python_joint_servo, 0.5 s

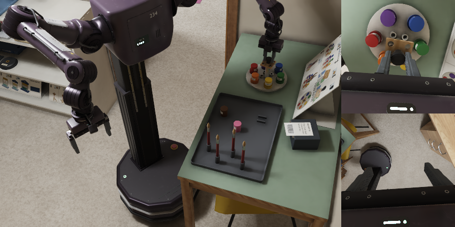R joints -11 132 8 105 -71 38 119, 424 -419 429, 0 0 -100, 0 -100 0, 110. L joints 24 103 -70 93 -45 9 -157, 254 599 132, 0 0 -100, 90 43 0, 28. Torso joints 914. Base. Camera 1310 -626 1447, -59 35 -73, 57 82 -8
right.servo_j([-0.191, 2.302, 0.138, 1.836, -1.241, 0.656, 2.074])
right.gripper.move(0.110)
left.servo_j([0.426, 1.799, -1.220, 1.630, -0.779, 0.162, -2.747])
left.gripper.move(0.028)
torso.move(0.914)
base.move(0.000, 0.000, 0.000)

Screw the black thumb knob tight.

left.servo_j([0.435, 1.795, -1.227, 1.626, -0.785, 0.162, -2.636])
left.gripper.move(0.043)
